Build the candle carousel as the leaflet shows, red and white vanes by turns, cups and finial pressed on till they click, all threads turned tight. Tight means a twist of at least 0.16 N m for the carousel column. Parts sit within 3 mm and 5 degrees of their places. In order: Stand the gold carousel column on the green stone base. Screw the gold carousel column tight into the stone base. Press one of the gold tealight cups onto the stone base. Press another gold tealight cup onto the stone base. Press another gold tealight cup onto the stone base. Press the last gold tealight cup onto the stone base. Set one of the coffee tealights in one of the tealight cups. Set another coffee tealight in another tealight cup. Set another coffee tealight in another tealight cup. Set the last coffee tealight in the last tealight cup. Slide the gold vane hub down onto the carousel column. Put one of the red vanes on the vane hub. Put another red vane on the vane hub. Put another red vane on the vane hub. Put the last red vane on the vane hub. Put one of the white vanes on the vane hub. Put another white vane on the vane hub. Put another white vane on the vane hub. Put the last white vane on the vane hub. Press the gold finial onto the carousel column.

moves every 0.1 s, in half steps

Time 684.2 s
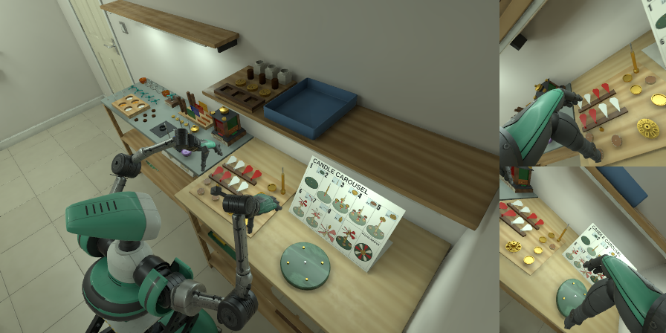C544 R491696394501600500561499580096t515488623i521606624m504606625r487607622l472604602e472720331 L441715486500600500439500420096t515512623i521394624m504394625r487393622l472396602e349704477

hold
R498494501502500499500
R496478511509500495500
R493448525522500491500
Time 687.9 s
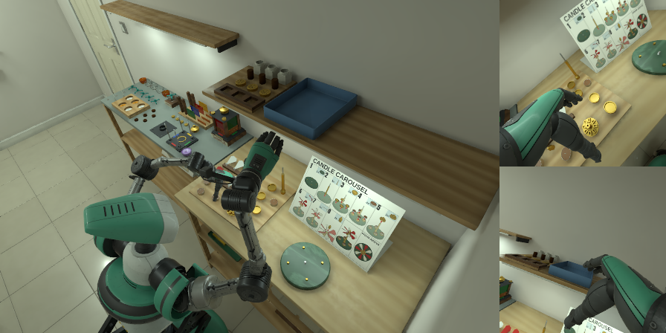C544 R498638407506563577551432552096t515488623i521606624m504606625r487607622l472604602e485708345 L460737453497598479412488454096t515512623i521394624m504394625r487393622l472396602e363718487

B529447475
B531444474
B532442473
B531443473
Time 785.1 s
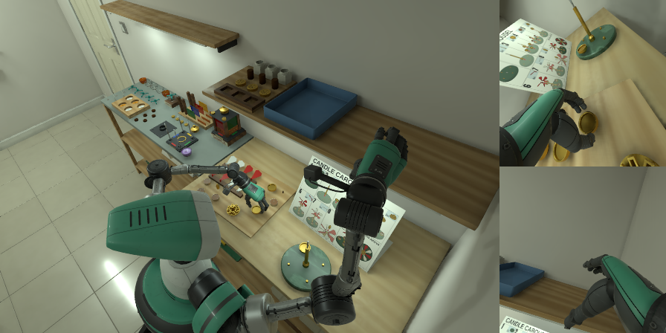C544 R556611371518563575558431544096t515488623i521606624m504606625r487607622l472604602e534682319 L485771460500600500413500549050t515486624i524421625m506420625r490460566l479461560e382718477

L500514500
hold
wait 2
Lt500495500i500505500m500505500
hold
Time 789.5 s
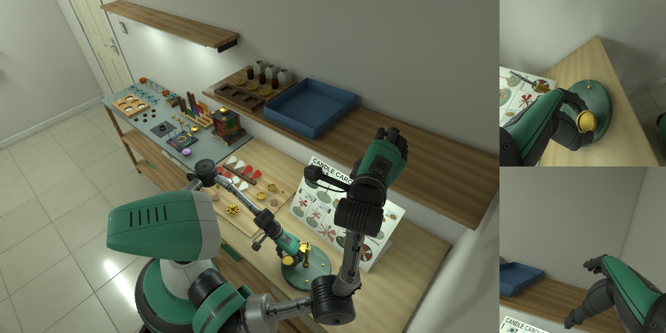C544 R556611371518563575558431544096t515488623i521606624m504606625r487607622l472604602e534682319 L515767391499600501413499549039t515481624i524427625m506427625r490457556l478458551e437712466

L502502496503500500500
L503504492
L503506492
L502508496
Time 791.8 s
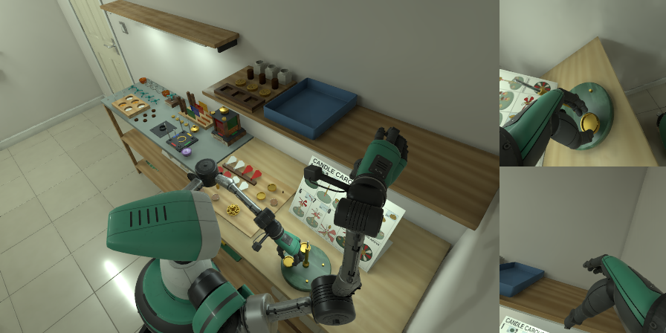C544 R556611371518563575558431544096t515488623i521606624m504606625r487607622l472604602e534682319 L515764390499600502413498549030t515476625i524431626m506431626r490460566l479461559e438711465

Lt500489500i500512500m500513500
Lt500490500i500506500m500506500
Lt500496500i500505500m500505500
Lt500500499m500502499
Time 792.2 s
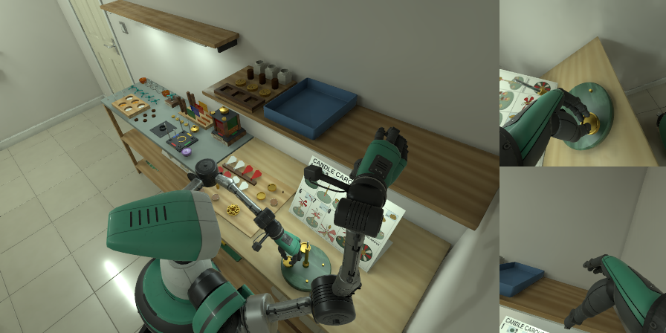C544 R556611371518563575558431544096t515488623i521606624m504606625r487607622l472604602e534682319 L515764390499600502413498549008t515464625i524441626m506442626r490460566l479461559e438711465

Lt501494498i499505499m500505498r500499499
Lt500498500i500501500m500501500
L501498502t500495499i500503499m500502499r500500499
Lt501489496i499505498m500505498r500500497l500500498
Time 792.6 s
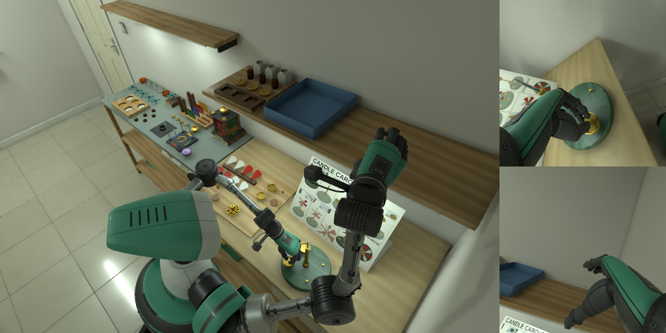C544 R556611371518563575558431544096t515488623i521606624m504606625r487607622l472604602e534682319 L515764390499600502413498549002t515462624i524445625m506445625r490460566l479461559e438711465

Lt500501500i500499500m500499500r500500501l500500501
Lr500500501l500500501
hold
Lm500498501
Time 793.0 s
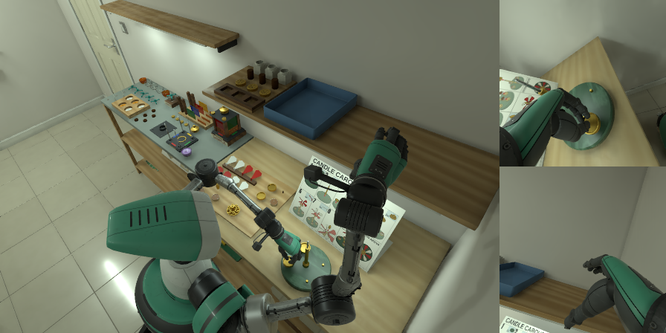C544 R556611371518563575558431544096t515488623i521606624m504606625r487607622l472604602e534682319 L516763390499600502413498549003t515462624i523444625m506444625r490460566l478461560e438711465

L498498501t500501501
hold
hold
hold
L499506498
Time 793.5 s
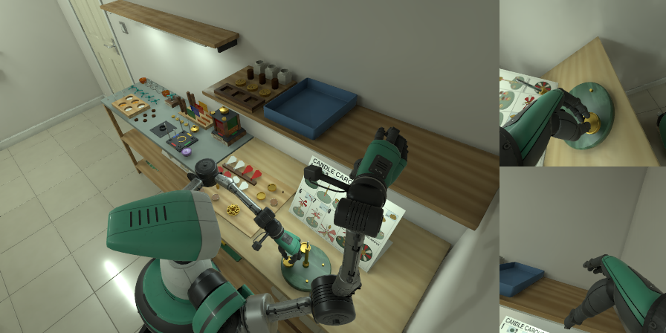C544 R556611371518563575558431544096t515488623i521606624m504606625r487607622l472604602e534682319 L515763390499600502413498549004t515463625i524444625m506444625r490460566l478461560e438711465

L499512498
L497514500
L497514500
L499514498
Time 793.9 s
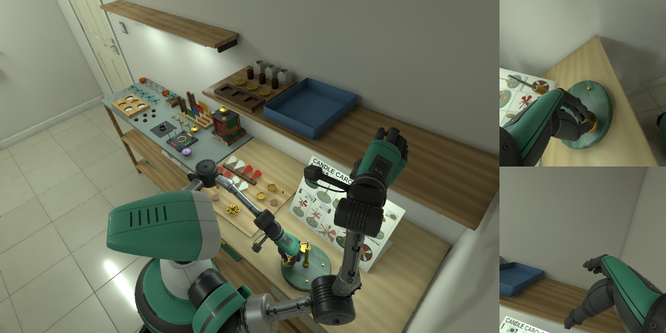C544 R556611371518563575558431544096t515488623i521606624m504606625r487607622l472604602e534682319 L515767390499600502413498549004t515463625i524444625m506444625r490460566l478461560e438712465

L500514500e502500499
L500514500
L500520500
L500526500t499500500
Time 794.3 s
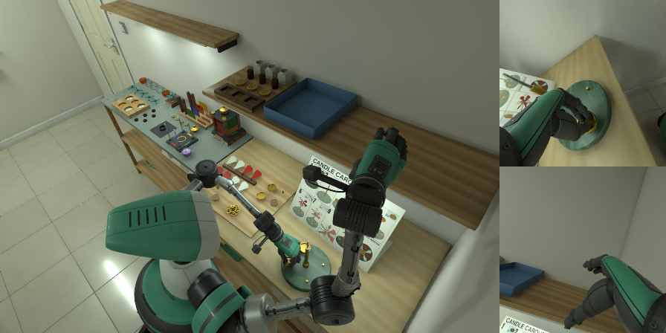C544 R556611371518563575558431544096t515488623i521606624m504606625r487607622l472604602e534682319 L515768389500600502413499549004t516463625i523445625m506445624r490460566l478461560e438712465

L500532503
L500536503
L501538504i501498501m500497502
Lm500497501
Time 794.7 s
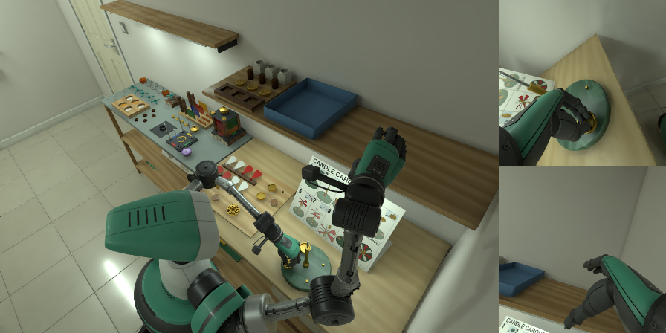C544 R555611371518563575558431544096t515488623i521606624m504606625r487607622l472604602e534682319 L515769389500600502413499549003t515463624i523445625m506444625r490460566l478461560e438713465

Lm500497501
hold
Li501497501
Lt499499500
Li501496501
hold
L500532503t498502500i501493501m500494501
L500514500t498509500i501486501m500488501
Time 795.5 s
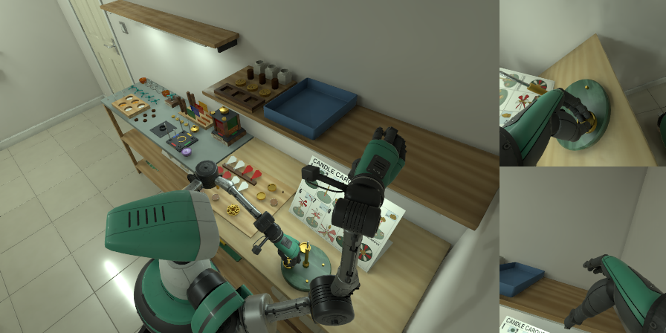C544 R555611371518563575558431544096t515488623i521606624m504606625r487607622l472604602e534682319 L515769390499600502413499549004t515463624i523444625m506443625r490460566l478461560e439713465

L500494500t498518499i502479500m500480500
L502480499t499527500i502471500m500473500
L502472499502500499500t500533500i501467499m500469500
L498478513t500522500i499478499m500482500
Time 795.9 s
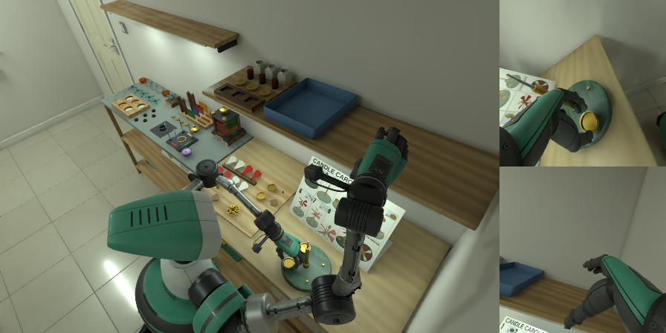C544 R557611371518564575558431544096t515488623i521606624m504606625r487607622l472604602e534682319 L515766390499600503413498549054t514485624i525417624m506417625r490460566l478461560e438712465

L494482535t501503500i499500500m500500501
L487488573502502499500t501494501i499510502m500509501e448492532
L479494606502504499500t501493501e425496542
L475496626503506497500t500496501i500506501e414506541
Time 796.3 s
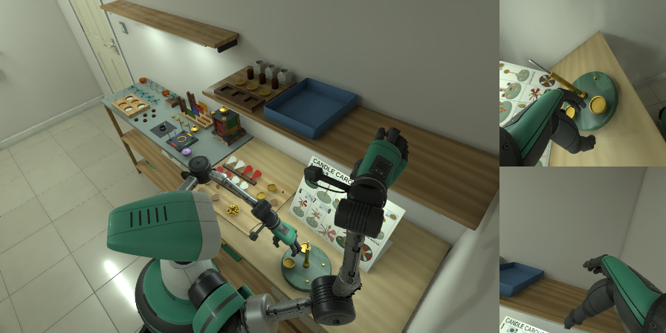C544 R557611371518563575558431544096t515488623i521606624m504606625r487607622l472604602e534682320 L513763404500600504414498550055t515488624i523418625m506419625r490460566l478461560e428710471

L473498630503508497500e413512534
L470500630504512499500t500499500m500501500e410512528
L466500628506514498500e417512520
L464500628507514496500e424512514
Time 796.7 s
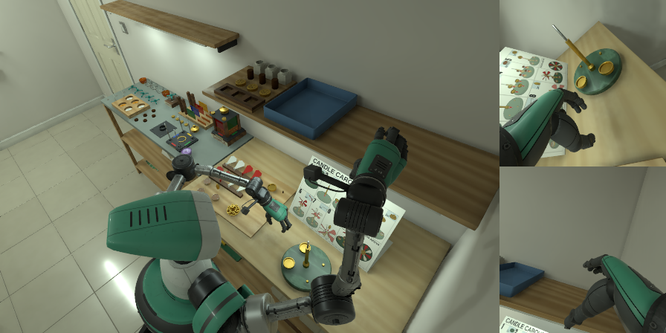C544 R556611371518563575558431544096t515488623i521606624m504606625r487607622l472604602e534682319 L506763432503600506418499557050t515486624i524421626m506420625r490460566l478461560e409713477

L461500628507512496500e430512508
L459498626506508495500e432508504
L458496625506504495500e442506501
L458494619507502496500e449504500
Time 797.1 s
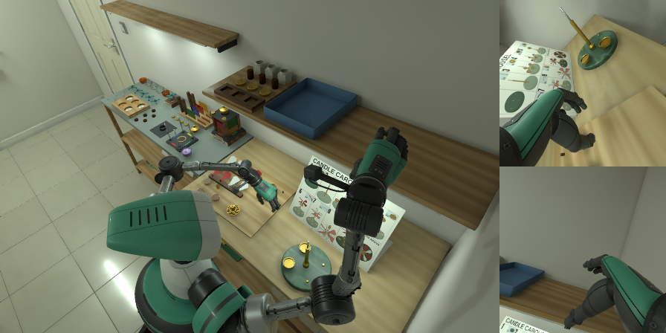C544 R556611371518563575558431544096t515488623i521606624m504606625r487607622l472604602e534682319 L498762459507599510421499562050t515486624i524421626m506421625r490460566l478461560e394715478

L462496611507502496500e458502497
L470498590
L477500565503502497500
L487512533
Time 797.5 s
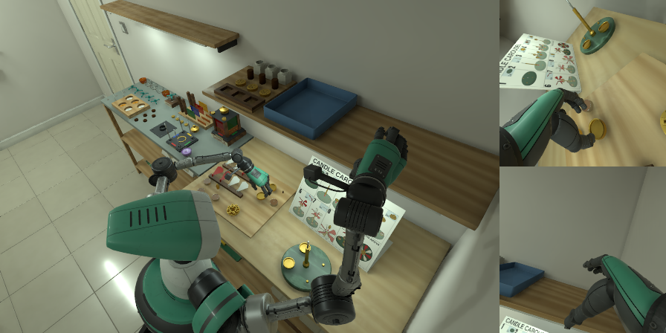C544 R556611371518564575558431544096t515488623i521606624m504606625r487607622l472604602e534682319 L492762479510599513422500563050t515486624i524421626m506421625r490460566l478461560e387716478

L496520511503500500500
L500516500
hold
hold
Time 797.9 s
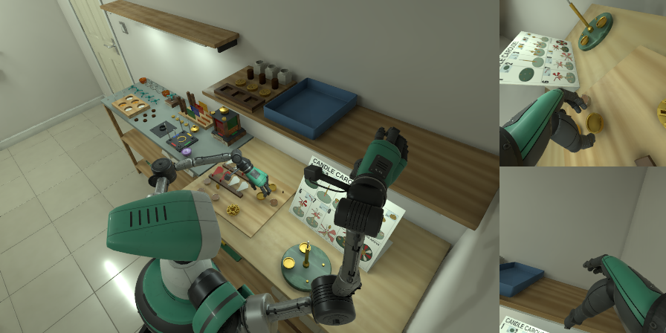C544 R556611371518563575558431544096t515488623i521606624m504606625r487607622l472604602e534682319 L491765480510598514422499563050t515486624i524421626m506421625r490460566l478461560e387717478

hold
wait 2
L501516502
L501534502499502498500
L503540500
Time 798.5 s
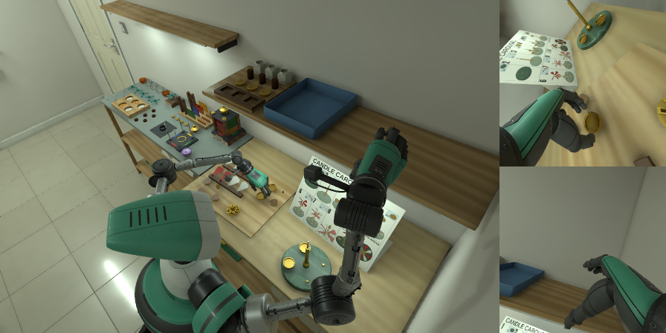C544 R556611371518563575558431544096t515488623i521606624m504606625r487607622l472604602e534682319 L491768480510598514423499563050t515486624i524421626m506421625r490460566l478461560e387718478

L503532500
L500518500
hold
hold
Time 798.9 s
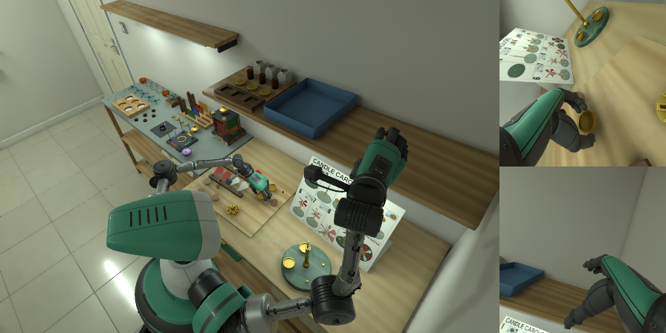C544 R556611371518563575558431544096t515488623i521606624m504606625r487607622l472604602e534682319 L492773481511598514423500564050t515486624i524421626m506421625r490460566l478461560e387720478

hold
Lt500498500i500503500m500503500
Lt500495500i500505500m500505500
Li500505500
Lt500496500i500506500m500505500
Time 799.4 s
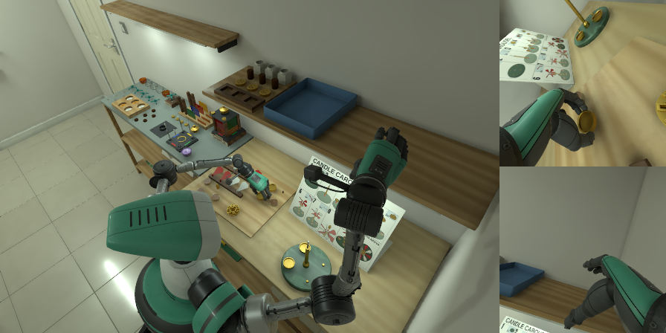C544 R556611371518563575558431544096t515488623i521606624m504606625r487607622l472604602e534682319 L492773481511598514423500564043t515483624i524425626m506425625r490460566l478461560e387720478

Lt500501500i500506500m500505500
Lt500499500i500501500m501500500
Lt500491499i499502499m500501499r500500499l500500499
L500500500t501483497i499504498m500503498r500500497l501500497
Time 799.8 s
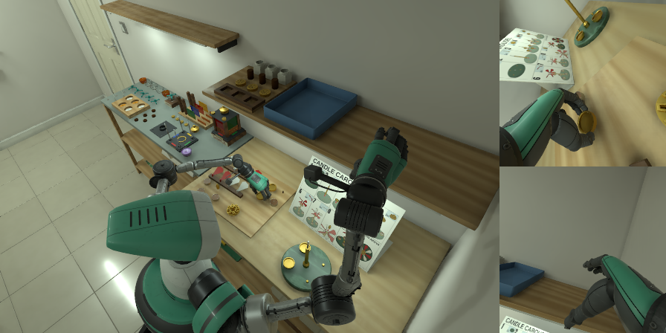C544 R556611371518563575558431544096t515488623i521606624m504606625r487607622l472604602e534682319 L492773481511598514423500564041t515482624i524427625m506426625r490460565l478461559e387720478

Lt501481496i499508498m499508497
Lt501484497r500500497l501499497
Lt501484497i499510499m500510498r500500497l501499497
Lm500509498
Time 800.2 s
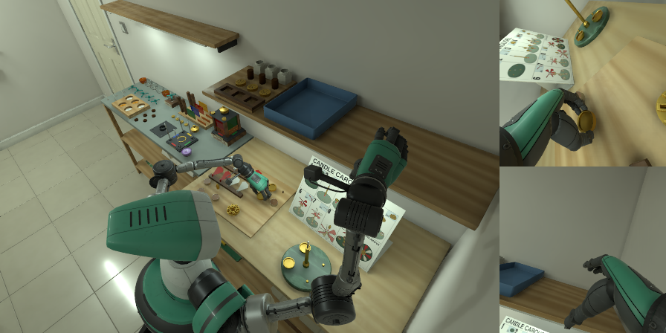C544 R556611371518563575558431544096t515488623i521606624m504606625r487607622l472604602e534682319 L492773481511598514423500563039t515480624i524427625m506427625r490460561l479460555e388720478

Lr500500497l500500498
L500496500r500500497l500500498
L500484500
L500468497r500499498l500499498
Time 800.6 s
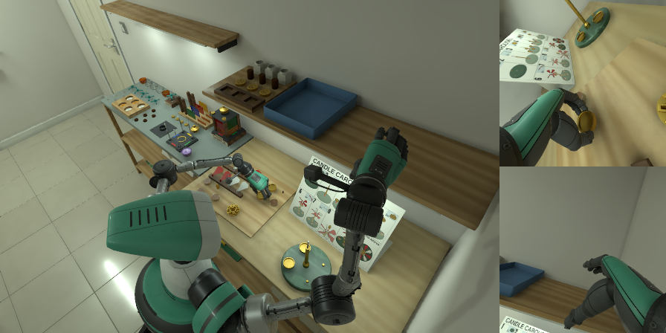C544 R556611371518564575558431544096t515488623i521606624m504606625r487607622l472604602e534682319 L492771481511598514423500563039t515481624i524427626m506427625r490460558l479460553e388719478

L502466485499498498500
L508472466500494500500
L513476436500484500500r499499499l500499499e498482501
L517476405500478500500e498478501
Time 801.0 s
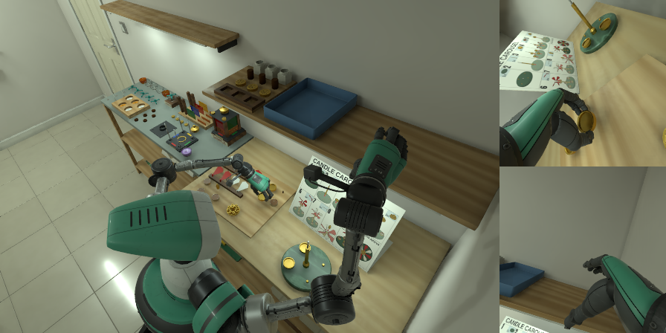C544 R556611371518564575558431544096t515488623i521606624m504606625r487607622l472604602e534682319 L494765471510598514418500557039t515481624i524427626m506427625r490459557l478459551e387717478

L517478386500478500500
L516478379500480500500r500499499
L514482376500486500500
L512484377499492498500
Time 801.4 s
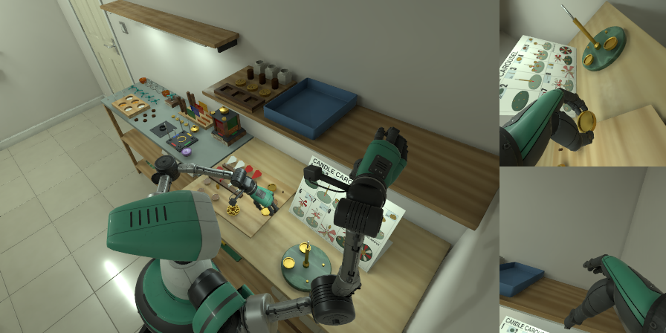C544 R556611371518563575558431544096t515488623i521606624m504606625r487607622l472604602e534682320 L497761445508598516412499547039t515481624i524427626m506427625r490458556l478458551e392714478

L512488377497500500500e558484499
L512488377497506500500
L514490376500512500500
L515492378500516500500
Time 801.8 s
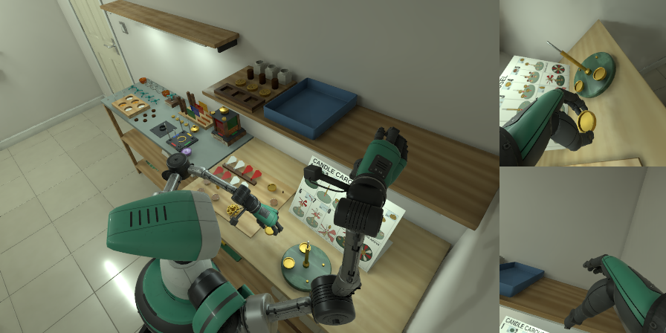C544 R556611371518564575558431544096t515488623i521606624m504606625r487607622l472604602e534682319 L499759418509598515415500552039t515481624i524427626m506427625r490458556l478458551e406711478

L521494378500520500500e595488478
L526496381500522500500e600488468
L536498383500524500500e603494460
L547500387499524498500e602500450
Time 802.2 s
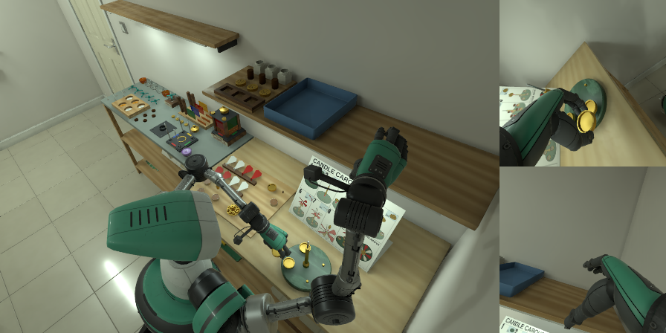C544 R556611371518564575558431544096t515488623i521606624m504606625r487607622l472604602e534682320 L506758393511598514424499565039t515481624i524427626m506427625r490458556l478458551e428709471

L562504398499522498500e600504438
L575506410499520498500e594506431
L583510427499516498500
L583514446499510498500
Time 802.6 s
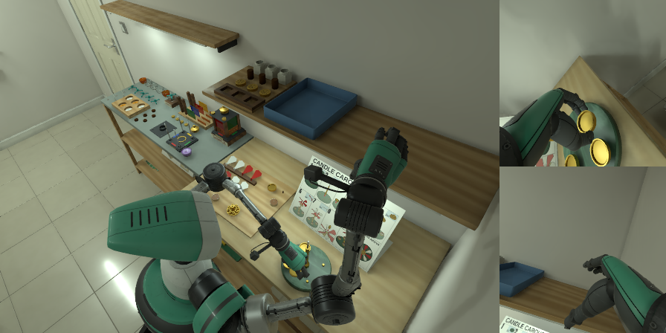C544 R557611371518563575558431544096t515488623i521606624m504606625r487607622l472604602e534682320 L522760375512598512434499575039t515481624i524427626m506427625r490458556l478458551e448710457

L569516469499506498500
L548518485
L524522497
L508522501
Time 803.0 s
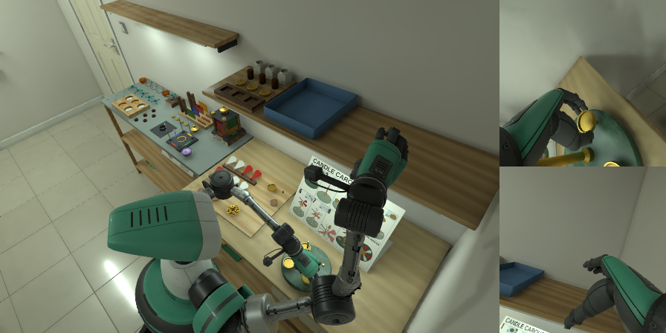C544 R557611371518564575558431544096t515488623i521606624m504606625r487607622l472604602e534682320 L530765371513598512435499576039t515481624i524427626m506427625r490458556l478458551e455714449

L500514500
hold
L498500501
hold
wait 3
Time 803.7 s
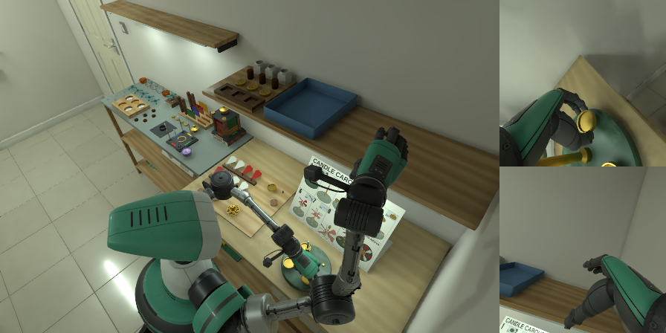C544 R556611371518563575558431544096t515488623i521606624m504606625r487607622l472604602e534682320 L530766371513598512435500576039t515481624i524427626m506427625r490458556l478458551e455715449

hold
hold
L503506500498500504500
L506512500494500508500
L504512499
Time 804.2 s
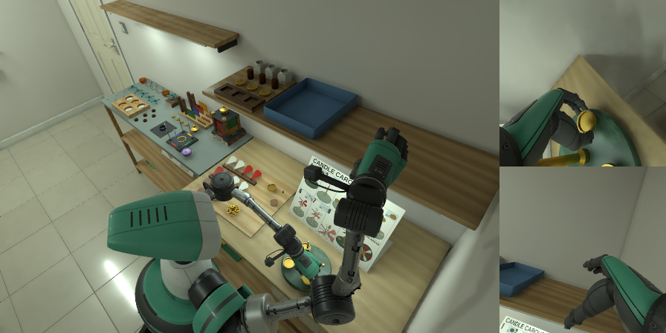C544 R556611371518563575558431544096t515488623i521606624m504606625r487607622l472604602e534682320 L531768371510599509435499576039t515481624i524427626m506427625r490458556l478458551e455716449

L502508499
L500508500
L498508501
L498508501
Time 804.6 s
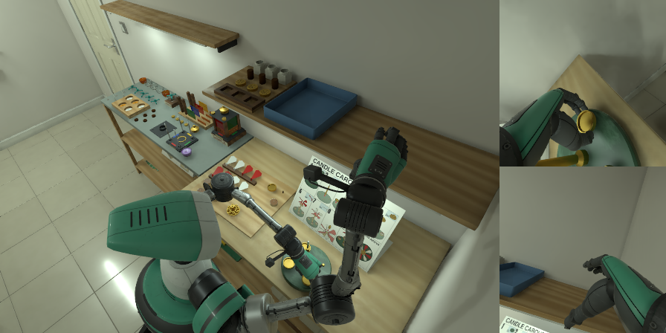C544 R556611371518563575558431544096t515488623i521606624m504606625r487607622l472604602e534682320 L531769371510599509435500576039t515481624i524427626m506427625r490458556l478458551e455717448

hold
hold
L501504502t501487498i499507498m501506499
Lt500496500i500503500m500502500
L501500502t500501500i500499500m500499500
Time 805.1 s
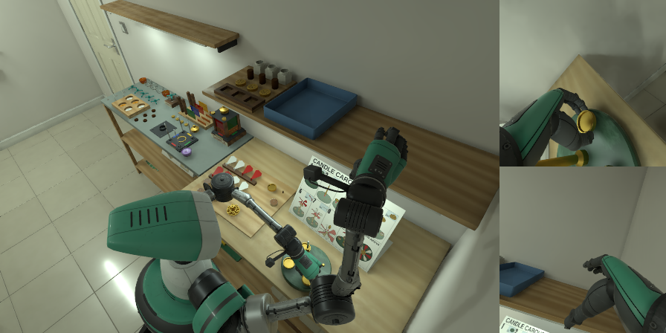C544 R556611371518563575558431544096t515488623i521606624m504606625r487607622l472604602e534682320 L531769371510599509435500576040t514481624i524427625m506427625r490458556l478458551e455717448

L498494501t500501500i500498500e498490501
L498480501t500501500i500498500m500498500e498484501
L500468500t500501500i500498500m500498500e498482501
L500474500
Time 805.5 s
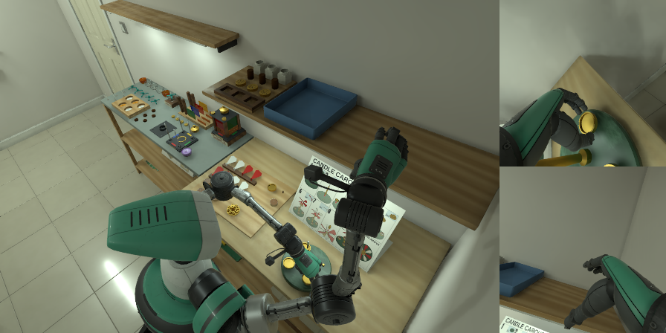C544 R557611371518563575558431544096t515488623i521606624m504606625r487607622l472604602e534682320 L531765371510599509435500576044t514483624i524425626m506425625r490458556l478458551e455715448

Li500498500r500500503l500502502
Lr500501504l501502503
Lt501500500r500503504l501502505
Lr500501505
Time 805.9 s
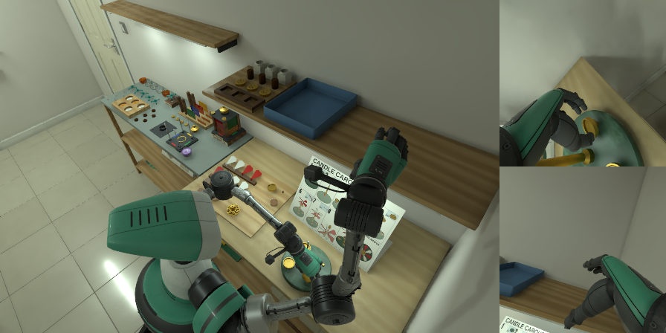C544 R557611371518563575558431544096t515488623i521606624m504606625r487607622l472604602e534682320 L531764371510599509435500576045t514484624i524423626m506424625r490459560l479460554e455714448

hold
Lr500500504l500500502
Lt500499500i500502500m500501500r500500503l500500503
L500490500t500493500i500508500m500506500
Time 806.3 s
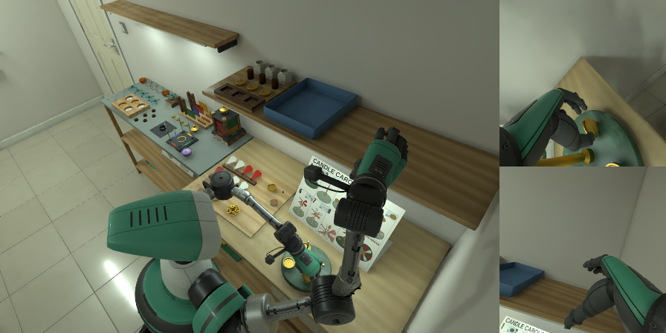C544 R556611371518563575558431544096t515488623i521606624m504606625r487607622l472604602e534682320 L531764371510599509435500576045t515483624i524423626m506424625r490460565l479461558e455714448

L500480500500498500500t500488500i500513500m500512500
L501482502502486499500t500488500i500513500m500512500r500500501
L501492504502472496500t500489500i500513500m500512500
L504498507502462496500t500489500i500507500
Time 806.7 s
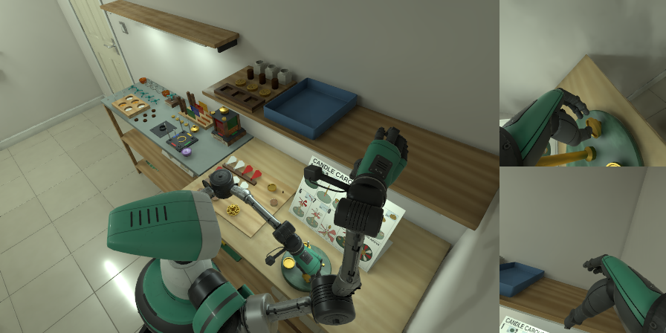C544 R556611371518563575558431544096t515488623i521606624m504606625r487607622l472604602e534682320 L531761372510599511427500569018t515471625i524438626m506437625r490460566l479461559e455711448

L502500509503458497500t500497500i499506499m500505500
L502498509503464497500t500496500m500504500
L501500510502474499500t500496498i499504499m500503499r500500499e502486496
L500500506502484499500t500499500i501500500m500501500r500501500e502488496
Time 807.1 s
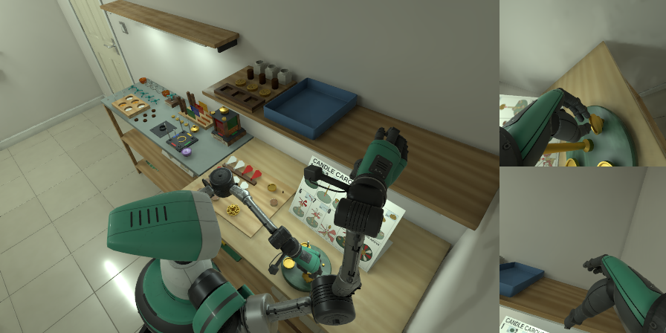C544 R556611371518563575558431544096t515488623i521606624m504606625r487607622l472604602e534682320 L532761374508599514412500548006t515464624i523444625m506443625r490460566l479461559e456708447

Lt500497499i500501500m500501499r500500499
Lt501489496i499504498m500505497r500500498l500500498
Lt500501500i500499500m500499500r500499500l500500501
Lt500495499i500502500m500502500r500500499l501500500
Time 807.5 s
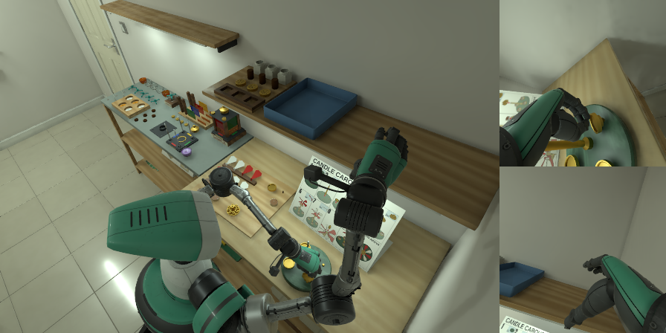C544 R556611371518563575558431544096t515488623i521606624m504606625r487607622l472604602e534682320 L532761374508598515411500545000t516458622i523446624m506446623r490460565l478461558e456707447

Lt501491497i499505499m500504499r500500497l501500498
Lt502484493i498509496m500508496r500500497
Lt499506502i500497500m500497501r500500502l500500501
Li501496501m500496502r500500502l500500502
